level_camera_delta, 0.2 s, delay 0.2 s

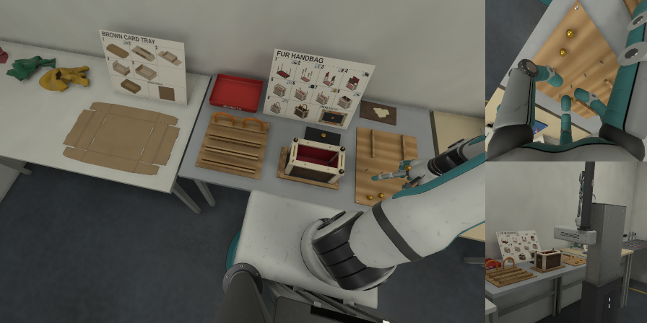R 608 798 257, -1 100 1, 38 0 92, 28, tips 0 -22 132, 113 -36 129, 13 18 133, -13 18 132, -113 -36 129. Base. Camera 938, 0 92 39, 100 0 0

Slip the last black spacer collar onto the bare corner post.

R594555457499496499499t500501500i500500500m500500500r500501500l500500500
